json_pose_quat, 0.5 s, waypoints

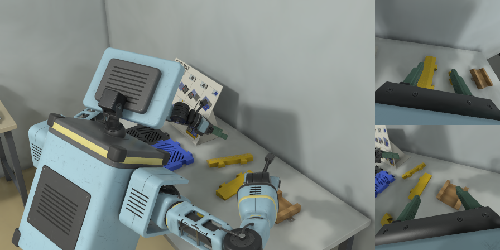R 465 -370 987, 74 36 -57, 44 -90 0, 88. L 670 -29 948, 60 -58 -54, -57 -79 22, 66. Base. Camera -652 -1029 1978, 64 58 -51, 66 -75 -3
{"right": {"position": [0.465, -0.370, 0.987], "rotation": [0.105, -0.863, -0.197, -0.454], "gripper": 0.088}, "left": {"position": [0.670, -0.029, 0.948], "rotation": [0.235, 0.850, -0.220, 0.417], "gripper": 0.066}, "base": [0.000, 0.000, 0.000]}

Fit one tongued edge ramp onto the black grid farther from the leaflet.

{"right": {"position": [0.465, -0.370, 0.986]}, "left": {"position": [0.680, -0.036, 0.847]}}
